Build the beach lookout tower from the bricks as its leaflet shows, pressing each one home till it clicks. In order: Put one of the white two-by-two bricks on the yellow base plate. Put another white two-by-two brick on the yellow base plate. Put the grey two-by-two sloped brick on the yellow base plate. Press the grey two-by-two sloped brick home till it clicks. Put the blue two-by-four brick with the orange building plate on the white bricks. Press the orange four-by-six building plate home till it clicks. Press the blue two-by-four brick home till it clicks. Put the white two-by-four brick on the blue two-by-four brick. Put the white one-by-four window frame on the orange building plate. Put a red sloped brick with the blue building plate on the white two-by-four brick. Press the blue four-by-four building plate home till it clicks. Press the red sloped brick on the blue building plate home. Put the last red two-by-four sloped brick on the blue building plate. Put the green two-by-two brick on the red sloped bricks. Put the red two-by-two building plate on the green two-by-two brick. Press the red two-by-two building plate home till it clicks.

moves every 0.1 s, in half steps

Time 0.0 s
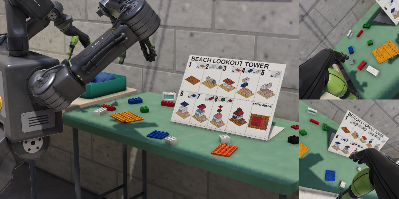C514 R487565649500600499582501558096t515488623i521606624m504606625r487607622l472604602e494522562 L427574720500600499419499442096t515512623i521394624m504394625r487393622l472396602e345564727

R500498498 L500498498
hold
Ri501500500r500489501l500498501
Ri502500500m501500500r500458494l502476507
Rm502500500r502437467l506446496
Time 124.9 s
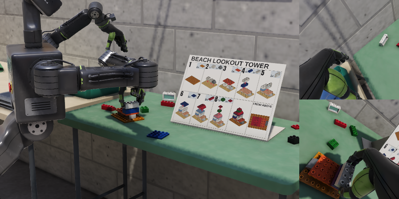C514 R479621706500600500586499551058t515510624i523584626m506584625r490543556l478542551e496573625 L460577783500600500428500431096t515512623i521394624m504394625r487393622l472396602e378567781

R500500500
R498500502
R496502499
hold
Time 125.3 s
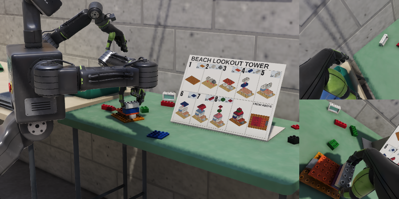C514 R479621706500600501586499551058t515511624i523584626m506584625r490543556l478542551e495573625 L460577783500600500428500431096t515512623i521394624m504394625r487393622l472396602e378567781

R497504495498500500500
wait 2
Rt502525497i499488499m500488498
Rt503538491i499481497m500481495r500500501l500500501
R497506495t504543488i499478496m499478494
R497510495t504544487i498477496m499477494
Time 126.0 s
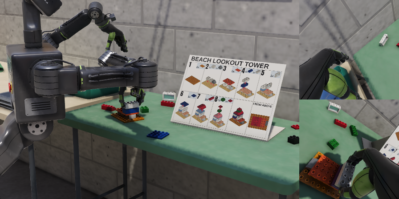C514 R479621706501600500586499551057t515511624i524584625m506584625r490543556l478542551e495573626 L460577783500600500428500431096t515512623i521394624m504394625r487393622l472396602e378567781

R497512493r500500499
R497516493l501500499
R497520493
R495522493
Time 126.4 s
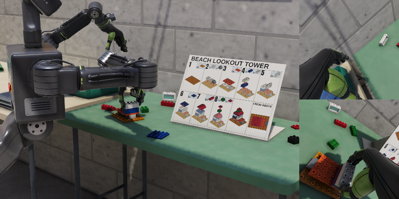C514 R479622706501600501586499551057t515512624i523584625m506584625r490543556l478542551e495574625 L460577783500600500428500431096t515512623i521394624m504394625r487393622l472396602e378567781

R495526493
R495530491
R495530491
R495532491
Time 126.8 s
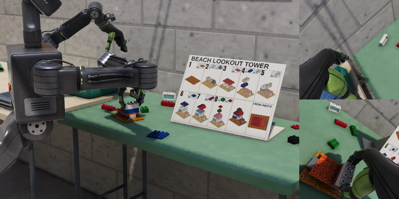C514 R479623706502600501586498551057t515513624i523585625m506585625r490543556l478542551e495575625 L460577783500600500428500431096t515512623i521394624m504394625r487393622l472396602e378567781

R497534491
R497534491
R502500498500500500500
hold
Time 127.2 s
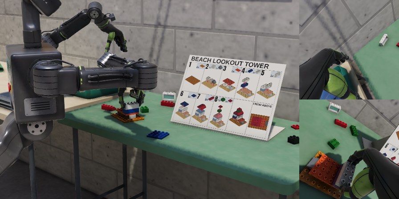C514 R479622706501600501586498551057t515512624i523585625m506584625r490543556l478542551e495575625 L459577783500600500428500431096t515512623i521394624m504394625r487393622l472396602e378567781

hold
hold
R498502498
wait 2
Lm500502500
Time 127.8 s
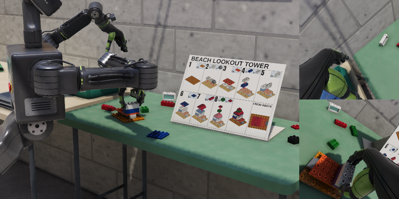C514 R479622706501600501586498551057t515512624i523584625m506584625r490543556l478542551e495575625 L460577783500600500428500431096t515512623i521394624m504394625r487393622l472396602e378567781

Li498500500m500519499r500511501l500502501
Li496500500m500544485r500542494l502524507
Li495500500m501554462r502563467l506554496
Lm502539457r503549448l507560467
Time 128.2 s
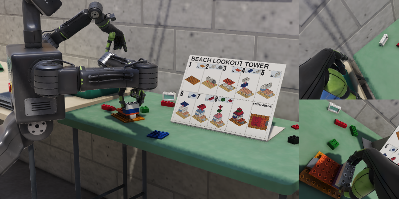C514 R479622706501600501586498551057t515512624i523584625m506584625r490543556l478542551e495575625 L460577783500600500428500431075t515512623i517395624m505449598r489452600l476440604e378567781

Li498500500m501516471l504536455
Lm501503489l501509467
Lm501501494l500499486
R498498498 Lm500500495r500499495l501500495
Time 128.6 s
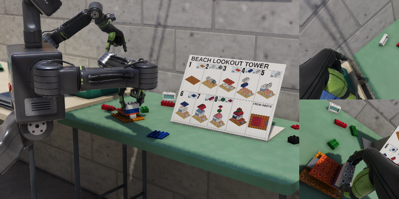C514 R479622706501600501586498551057t515512624i523584625m506584625r490543556l478542551e495575625 L460577783500600500428500431072t515512623i515394624m506457577r490461570l478462562e378567781

Ll501499497
Lm500500499r500500498
Lr500500499
hold
Rt502525496i499487499m500487498
Rt500502500i500499500m500499500
Rt500498500i500502500m500502500
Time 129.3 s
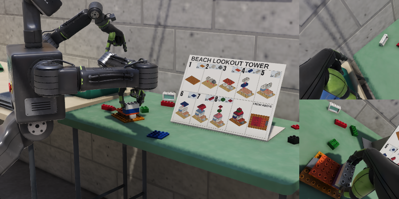C514 R479622706501600501586498551059t515511624i523585625m506585625r490543556l478542551e495575625 L460577784500600500428500431072t515512623i515394624m506457575r490460566l479461560e378567781

Rt500497500i500504500m500504500
Rt500489499i500509500m500509500r500499502l500499501
R500498498t500489499i500509500m500509500r500498504l500499503
Rt500495500i500502500m500503500r500499503l500498506
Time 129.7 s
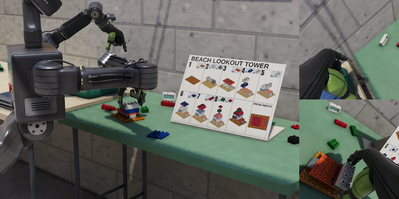C514 R479623706501600501586498551078t515501624i523594625m506594625r490542558l478541552e495575625 L460577784500600500428500431072t515512623i515394624m506457575r490460566l479461560e378567781

Rt500501500i500497500m500497500r500499506
R498490498t500503501l500500502 L505502497t500490502i500510502
R499476496l501500502 L518512499500502500500t500490503i500509503m500500499l500500499
R505462483r500500502 L538524500502506500500t500495501i500504501m500500499l500501500
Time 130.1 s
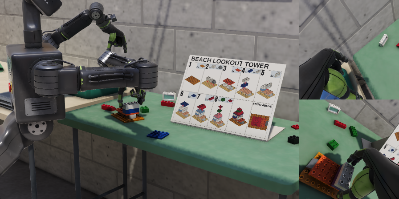C514 R479620706502600501586498551074t515502624i523591625m506591625r490541563l478540557e495574625 L462578784500600500427500431061t515505625i515402626m506457574r490460566l479461559e379568781

R520454455500502500500r500500502l500500502 L563538500504516499500t500497499i500503499m500499500
R532450426500504500500l500500502 L573546498504526499500t500499499i500501499m500500501
R541456409500506500500r500500501e519476410 L571544497506534499500t500498500i500500499
R542462406500510500500e513478407 L563540500509536497500t500485501i500513501m500500499r500499499l500499499
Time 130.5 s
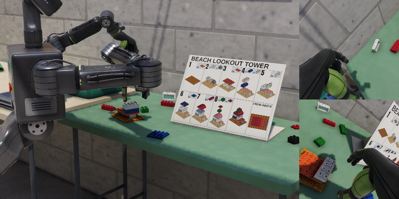C514 R486611693502600501587498549073t515503625i523591625m506591625r490541565l478539559e499569611 L476588784500600503417502445057t515502625i515404625m506456575r490460566l479462560e386570781

R542464404500514500500e508484404 L559538501509538497500t500499500i500501500m500500499r500499500l500499500
R542466402500516502500e499486405 L559538501509538497500
R544466404500516502500 L559538500508538499500m500500501r500500501
R544468404498518500500 L557538499508538501500
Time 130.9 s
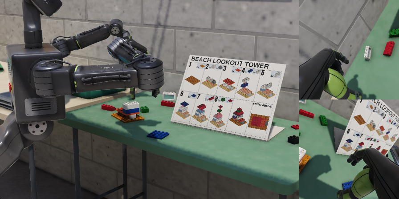C514 R495604672501600502592499539073t515503625i523591625m506591625r490541566l478539559e499566590 L489597785502600508404504471054t515500625i515406626m506456574r490459566l479461559e393574780

R544468402498518500500 L557536499508538499500
R544466402500518500500 L557536499508538499500
R544466404500518500500 L557536499508538501500
R542468404498518502500e465490415 L559538500508538501500
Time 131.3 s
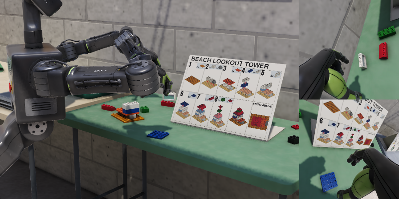C514 R505597651501600501597499526073t515503625i523591625m506591625r490541566l478539559e494565570 L502605785504599513400504500055t515501625i515405625m506456575r490460566l479461560e403577778

R542468404498518502500 L559538501510536502500
R544466404500518500500 L561544502510536504500
R544468402500518500500 L571550501510534504500
R544468404500518500500 L569552499508526501500
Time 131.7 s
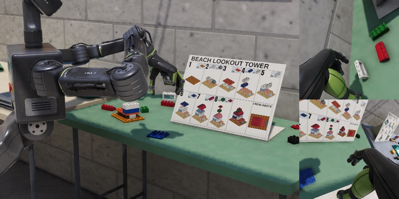C514 R515590630500600501599500513073t515503625i523591625m506591625r490541566l478539559e484564553 L516616786506598517403501526055t515501625i515405625m506456575r490460566l479461560e419580771

R544466404500518500500 L551546500504514501500
R542464404498516500500 L530534501502506500500
R540466403498514500500 L512514502
R540468407500512500500
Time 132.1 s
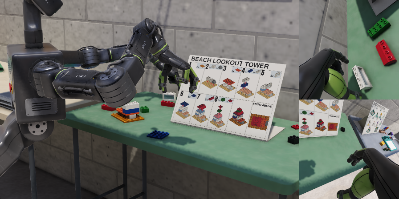C514 R524583610500600500600500501073t515503625i523591625m506591625r490541566l478539559e475565543 L525623786506598518406500533055t515501625i515405625m506456575r490460566l479461560e429582765

R541468411500508500500e465498468
R534474427
R523480447498502498500
R513488468
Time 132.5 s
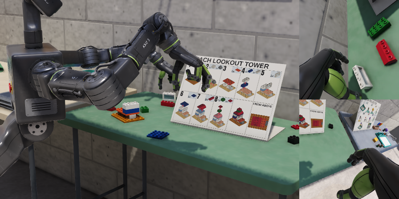C514 R532578593500600500600500497073t515503625i523591625m506591625r490541566l478539559e469565537 L524623786506598519405500533055t515501625i515405625m506456575r490460566l479461560e429582765

R504494487
hold
hold
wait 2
R497496504 L496498499
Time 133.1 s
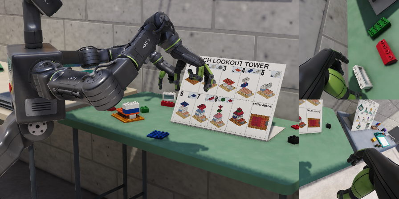C514 R533578591500600500600500497073t515503625i523591625m506591625r490541566l478539559e469565537 L524623786506598519405500533055t515501625i515405625m506456575r490460566l479461560e429582765

R497496506 L494496499
hold
hold
hold
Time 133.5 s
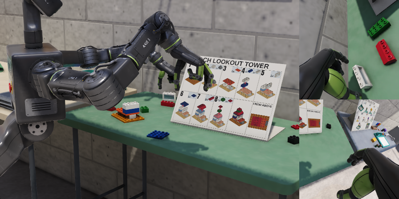C514 R533577592500600500600500497073t515503625i523591625m506591625r490541566l478539559e469565537 L524623786506598519405500533055t515501625i515405625m506456575r490460566l479461560e428582765

L497510495t500498500i500502500
L493522493500502498500t500493501i500507501m500500498r500500498l500500499e491510507
L493534495t500498500i500502500m500500499r500500499l500501500e489512506
L496540497t500493500i500507500m500500498r500500499l500500499
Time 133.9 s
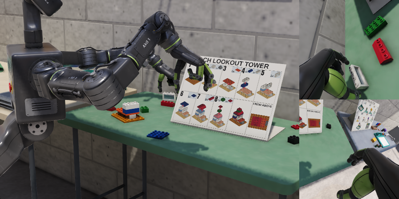C514 R533577592500600500600500497073t515503625i523591625m506591625r490541566l478539559e469565537 L523628785507598519406500533049t515497625i515410626m506456573r490460565l479461559e426584766

L498538500t499500500i500501500m500500501r500500501l501500500
L498528500t500503500i500497500l500500501
L498512500l500500501
Lt500502499
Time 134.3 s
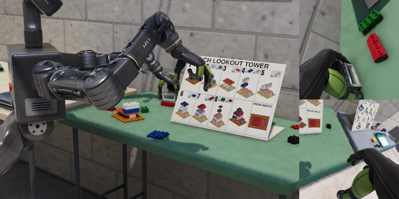C514 R533578592500600500600500497073t515503625i523591625m506591625r490541566l478539559e469565537 L523634785507598519406500533051t515498625i515408626m506456574r490460566l479461560e426587766

hold
Lt500497500i500503500
L498498500t500495500
Lt500495500
Lt500496500i500503500
Lt500496500
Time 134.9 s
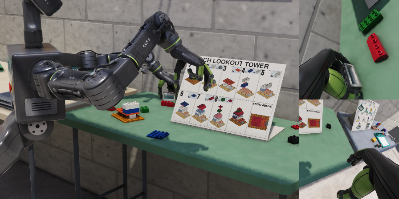C514 R533577592500600500600500497073t515503625i523591625m506591625r490541566l478539559e469565537 L523634785507598519406500533044t515493624i515412626m506456574r490460566l479461560e426587766

Lt500496500i500503500
Lt500496500i500503500
Lt500496500
Lt500498500
Lt500492500i500507500m500500498r500500498l500500498
Lt501487499i501513499m500500497r500500497l501500497
Lt501486499i501513499m500500497
Lt501485498i501515499m500500497r500500497l501499497
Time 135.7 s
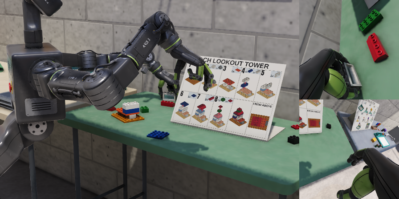C514 R533577592500600500600500497073t515503625i523591625m506591625r490541566l478539559e469565537 L523634785507598519406500533038t515489624i515415625m506456572r490460563l479461557e426587766

Lm500500497r500500497
Lm500500497l500500498
Lm500500497r500500497l500500498
hold
L498494500m500500497r499499497l500499498
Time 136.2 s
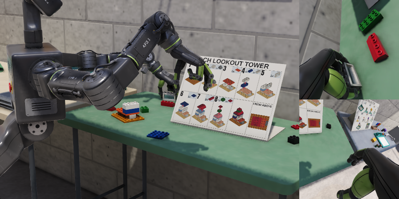C514 R533577592500600500600500497073t515503625i523591625m506591625r490541566l478539559e469565537 L523634785507598519406500533038t515488624i515415625m506456567r491460559l479460554e426587766

L498480500
L496458499500498500500m500500497l500499498
L493430493500494500500r500499498
L486410484500490500500
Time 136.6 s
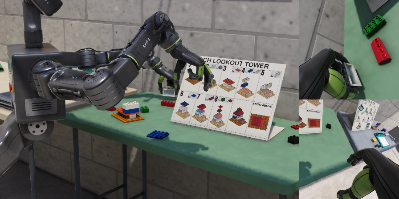C514 R533578592500600500600500497073t515503625i523591625m506591625r490541566l478539559e469565537 L523626784507598519405501531038t515488624i515415625m506456564r490459557l478459552e425583767

L474408463498484502500
L460418447498476502500m500499499r500498499
L449438429498468500500e453474529
L443460418498464500500e451480524
